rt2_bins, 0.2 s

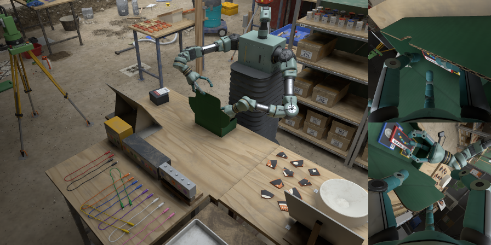R 556 -51 1053, -22 71 -67, -9 67 74, 96, tips 0 -56 147, 48 28 146, -48 28 146. L 497 16 841, 28 -70 -66, -24 62 -75, 39, tips 0 23 144, 26 -15 147, -26 -15 147. Base. Camera 1774 1049 2030, -55 -59 -60, -71 70 -4

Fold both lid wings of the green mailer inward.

0 127 130 124 128 109 128 82 128 128 128 128 128 128 128 128 128 128 128 127 128 128 128 175 128 129 128 128 128 128 128 128 128 128 128 128
